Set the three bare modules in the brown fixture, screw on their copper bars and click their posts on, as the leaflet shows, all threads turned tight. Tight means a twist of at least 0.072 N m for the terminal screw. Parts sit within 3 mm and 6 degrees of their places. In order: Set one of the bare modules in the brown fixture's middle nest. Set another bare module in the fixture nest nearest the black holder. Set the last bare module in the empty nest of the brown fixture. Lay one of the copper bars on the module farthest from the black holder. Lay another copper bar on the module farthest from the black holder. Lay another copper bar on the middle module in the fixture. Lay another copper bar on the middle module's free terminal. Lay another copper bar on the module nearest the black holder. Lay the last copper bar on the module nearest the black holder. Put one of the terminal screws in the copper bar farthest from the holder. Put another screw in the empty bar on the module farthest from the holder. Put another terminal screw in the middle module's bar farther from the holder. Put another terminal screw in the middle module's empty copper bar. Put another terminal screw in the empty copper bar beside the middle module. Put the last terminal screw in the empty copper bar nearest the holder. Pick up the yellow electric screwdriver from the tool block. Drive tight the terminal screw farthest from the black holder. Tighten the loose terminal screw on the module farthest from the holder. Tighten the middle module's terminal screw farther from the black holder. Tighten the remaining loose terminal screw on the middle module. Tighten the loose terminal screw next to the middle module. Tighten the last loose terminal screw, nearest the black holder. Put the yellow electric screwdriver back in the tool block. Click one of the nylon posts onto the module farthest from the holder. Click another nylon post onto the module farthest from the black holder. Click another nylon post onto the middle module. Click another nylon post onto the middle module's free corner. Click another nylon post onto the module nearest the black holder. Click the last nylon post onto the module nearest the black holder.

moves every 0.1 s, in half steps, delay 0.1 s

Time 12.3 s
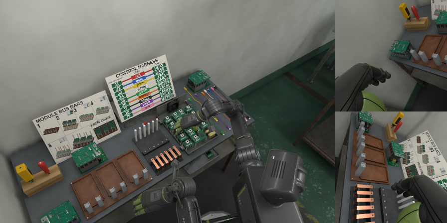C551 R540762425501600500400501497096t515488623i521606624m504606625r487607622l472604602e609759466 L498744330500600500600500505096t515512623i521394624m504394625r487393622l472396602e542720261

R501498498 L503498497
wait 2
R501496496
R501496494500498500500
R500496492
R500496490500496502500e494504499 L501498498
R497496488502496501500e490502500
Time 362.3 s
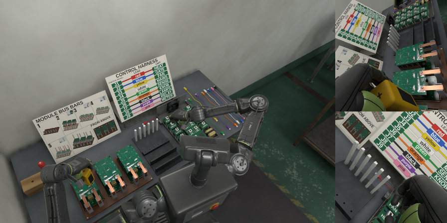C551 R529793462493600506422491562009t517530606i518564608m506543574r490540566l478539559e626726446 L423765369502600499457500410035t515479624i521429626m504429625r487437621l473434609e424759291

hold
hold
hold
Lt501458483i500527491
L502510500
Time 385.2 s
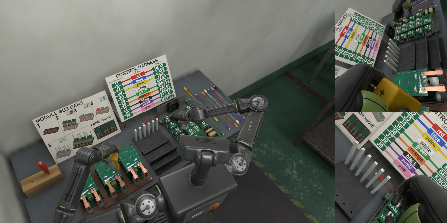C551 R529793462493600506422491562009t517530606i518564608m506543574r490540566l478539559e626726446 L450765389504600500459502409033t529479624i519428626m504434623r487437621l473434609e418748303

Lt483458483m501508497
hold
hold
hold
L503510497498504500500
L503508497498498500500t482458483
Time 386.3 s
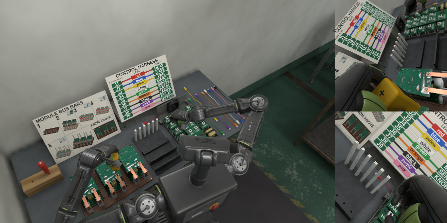C551 R529793462493600506422491562009t517530606i518564608m506543574r490540566l478539559e626726446 L451765389504600500476501403035t522479624i521428626m505432624r487437621l473434609e419748302

L502490501500492500500
L502492500500494500500
L502492500502494501500
L502492500502490501500
L502492500500486500500t491459483i500527491m501513495
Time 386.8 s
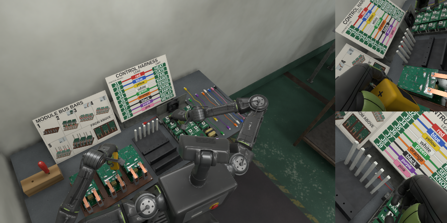C551 R529793462493600506422491562009t517530606i518564608m506543574r490540566l478539559e626726446 L450764389503600501490502401035t516479624i521428626m505430625r487437621l473434609e419748301

L502492500500484500500
L502492500500482500500
L504492499500482500500
L503492497500482500500i497525492m499515495
L501492498500482502500
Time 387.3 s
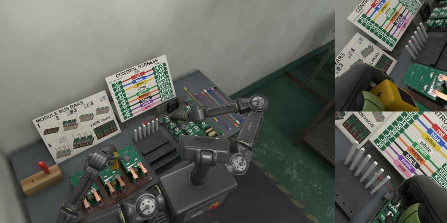C551 R529793462493600506422491562009t517530606i518564608m506543574r490540566l478539559e626726446 L451764389504600501509501400035t510478624i524428626m506427625r487437621l473434609e418747302

L502492500500482502500
L501492498500480500500t502461485m499517494
L501492498500482500500t505461485i498525491m500518494r500499500
L501494498498486500500t508461486
L503494497498490500500
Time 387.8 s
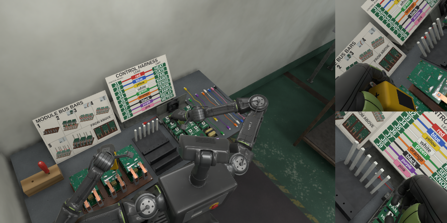C551 R529793462493600506422491562009t517530606i518564608m506543574r490540566l478539559e626726446 L450764389503600503526502403034t504478623i523430626m506427625r487436622l473434609e418746304

Lt510461486i498523492m498518494r500501500
Lt511460485
Lt513460485
hold
Lt514460485i498523492
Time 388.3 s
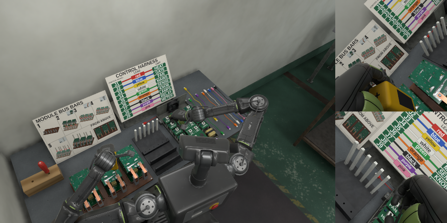C551 R529793462493600506422491562009t517530606i518564608m506543574r490540566l478539559e626726446 L450764389503600502529501404035t506479623i523430625m505427625r487436622l473434609e418746305

hold
Lt513459484i498524492
hold
hold
L504486499
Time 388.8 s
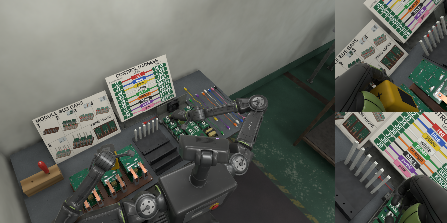C551 R529793462493600506422491562009t517530606i518564608m506543574r490540566l478539559e626726446 L450764389503600502529501404035t512479624i523429626m505429625r487436622l473434609e418746305

L506474501500504500500t509458483
L512474505500514502500
L521480511500524502500
L526486514500530500500
L528490516500534498500
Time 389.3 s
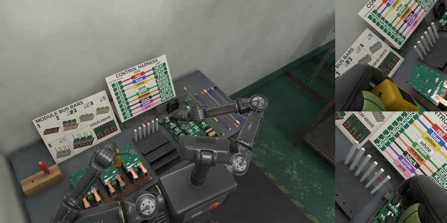C551 R529793462493600506422491562009t517530606i518564608m506543574r490540566l478539559e626726446 L454759391503600501513501401035t516480624i523429626m505429625r487436622l473434609e417743309

L528492516500536498500i498526491m500515495
L531490517502536500500e498484517
L531490517502534500500
L528490516500534500500
L528492516500534500500
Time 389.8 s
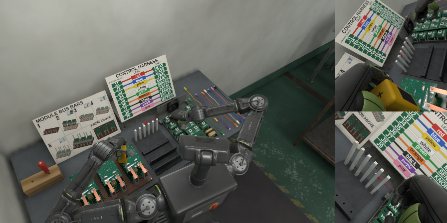C551 R529793462493600506422491562009t517530606i518564608m506543574r490540566l478539559e626726446 L461758396504600500480501402035t516480624i523429626m505430625r487436622l473434609e415739315

L528492516502534500500
L524494513500530500500
L518496508500522500500
L513502503500512500500
L506508501
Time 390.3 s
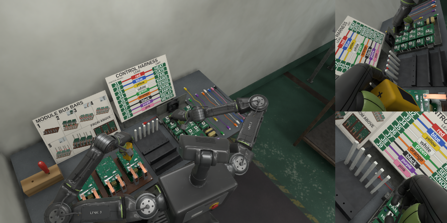C551 R529793462493600506422491562009t517530606i518564608m506543574r490540566l478539559e626726446 L467758399503600499458501409035t516480624i523429626m505430625r487436622l473434609e415738320

L504506499500502500500
hold
L501496498
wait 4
L501494498
hold
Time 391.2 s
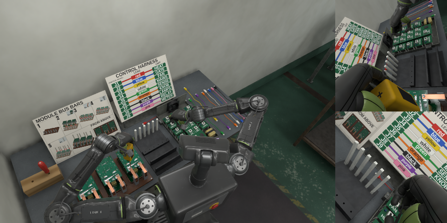C551 R529793462493600506422491562009t517530606i518564608m506543574r490540566l478539559e626726446 L467759399503600499457501410035t516480625i523429626m505430625r487436622l473434609e415738320

hold
hold
L500496502
L499496504502500501500
L499500502
L500502500
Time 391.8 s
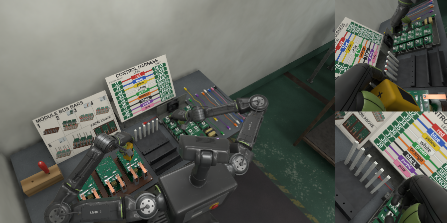C551 R529793462493600506422491562009t517530606i518564608m506543574r490540566l478539559e626726446 L466759400503600500457501410035t516480624i523429626m505430625r487436622l473434609e415738320

hold
hold
hold
L501502498
L501510498
L503510497
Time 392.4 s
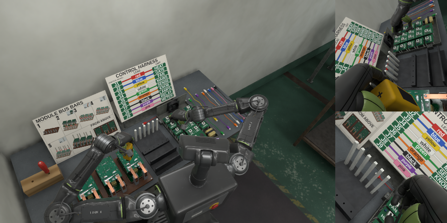C551 R529793462493600506422491562009t517530606i518564608m506543574r490540566l478539559e626726446 L466760400503600500457501410035t516480625i523429626m505430625r487436622l473434609e415738320

L503508497
L501506498
L501504498
L502502500
L502502500
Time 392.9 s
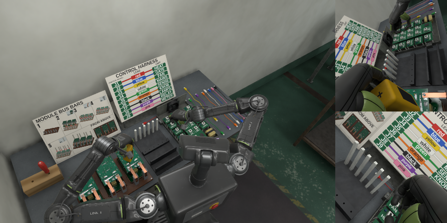C551 R529793462493600506422491562009t517530606i518564608m506543574r490540566l478539559e626726446 L466763400503600500457501410035t516480625i523429626m505430625r487436622l473434609e415740319

L501504498
L501506498
L501510498
L501512498
L501512498
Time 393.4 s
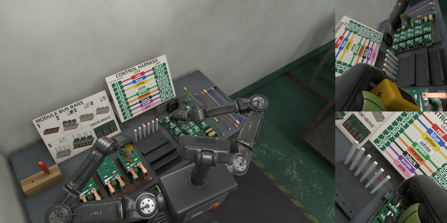C551 R529793462493600506422491562009t517530606i518564608m506543574r490540566l478539559e626726446 L466763400503600501457502410035t516479624i522428626m505429625r487436622l473434609e415740319

hold
hold
hold
L501512498
hold
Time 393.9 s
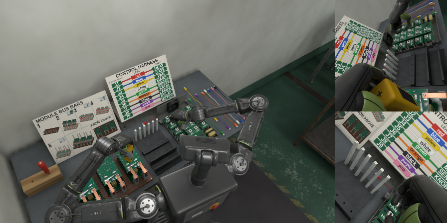C551 R529793462493600506422491562009t517530606i518564608m506543574r490540566l478539559e626726446 L466764400503600501457502410035t517479624i522428626m505430625r487436622l473434609e415740319

L500512498t504458484i498527491
L500512498
hold
L501512498
hold
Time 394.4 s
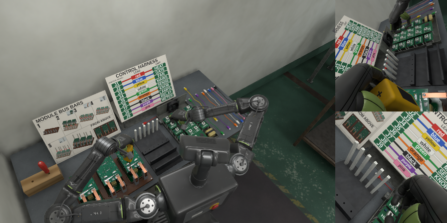C551 R529793462493600506422491562009t517530606i518564608m506543574r490540566l478539559e626726446 L466764400503600501457502410035t517479624i522428626m505430625r487436622l473434609e414740319

hold
L500512498
hold
hold
L501512498
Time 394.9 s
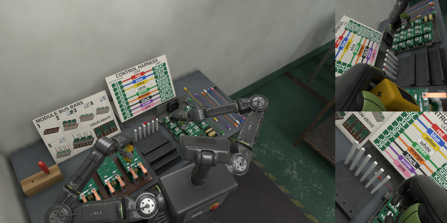C551 R529793462493600506422491562009t517530606i518564608m506543574r490540566l478539559e626726446 L466764400503600501457502410035t517479624i522428626m505430625r487436622l473434609e414740319

hold
hold
hold
L500512498
Lt503458484
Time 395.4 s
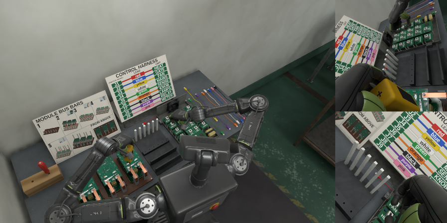C551 R529793462493600506422491562009t517530606i518564608m506543574r490540566l478539559e626726446 L466764400503600501457502410035t517479624i522428626m505430625r487436622l473434609e414740319

hold
L501512498
hold
hold
hold
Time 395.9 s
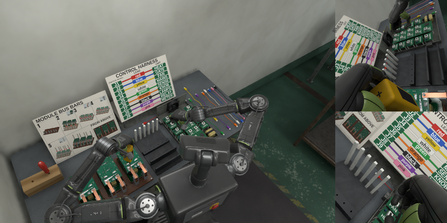C551 R529793462493600506422491562009t517530606i518564608m506543574r490540566l478539559e626726446 L466765400503600501457502410035t515479624i522428626m505429625r487436622l473434609e414740319

hold
hold
L500512498
hold
L501512498t496458483m500512495
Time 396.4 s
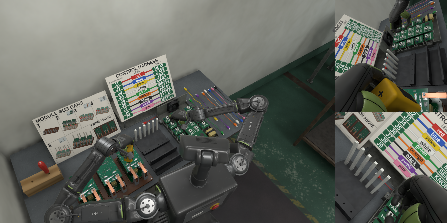C551 R529793462493600506422491562009t517530606i518564608m506543574r490540566l478539559e626726446 L466765400503600501458502409035t522480625i521428626m505432625r487436622l473434609e414740319

hold
Lt485458484i501528490m501507497
Lt482458484i501529490
hold
Lt480458483
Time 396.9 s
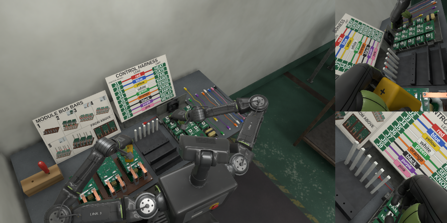C551 R529793462493600506422491562009t517530606i518564608m506543574r490540566l478539559e626726446 L466765400503600501460502409032t530479624i519428626m505435623r487436622l473434609e415741318

hold
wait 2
L503510497498502500500
L503508497498496500500
L501504498500490500500
L501500498500482502500
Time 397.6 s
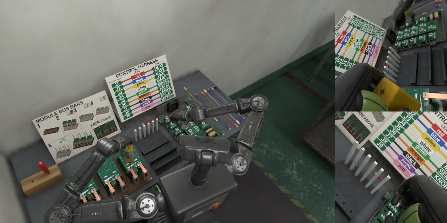C551 R529793462493600506422491562009t517530606i518564608m506543574r490540566l478539559e626726446 L466765400503600501465502407033t528479624i519428626m505434624r487436622l473434609e415740319

L501496498500478502500
L501494498500478500500
L500492500500484500500t486458482i501529490
L500492500500492500500
L501492498500494500500
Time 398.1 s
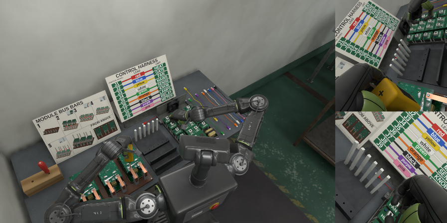C551 R529793462493600506422491562009t517530606i518564608m506543574r490540566l478539559e626726446 L466764400503600501486501401035t520479624i522427626m505431625r487436622l473434609e415739319

L501492498500494502500t489458482i498527491
L501492498502490501500
L501492498502484500500e502488501
L501492498500482500500
L500492498500480500500t493459483i500528491
